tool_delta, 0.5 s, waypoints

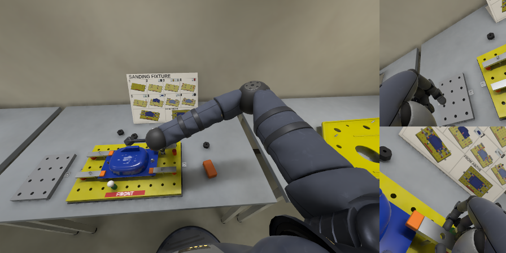R -122 516 355, 0 100 -1, -6 1 100, 10, tips 17 29 107, 18 64 108, 6 45 63, -10 43 56, -22 42 51. L -529 297 110, 0 100 0, 32 0 -95, 20, tips 15 -23 124, 15 -71 125, 6 -43 74, -10 -40 66, -21 -39 60. Base. Head -14 46. Camera 600, 0 72 69, 100 0 0

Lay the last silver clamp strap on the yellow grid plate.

R500500504500502501490t501510496i501490495m500499501r500500500l500500500 L499500500500500500499t500500500i500500500m500500500r500500500l500500500 B500500500 E501500
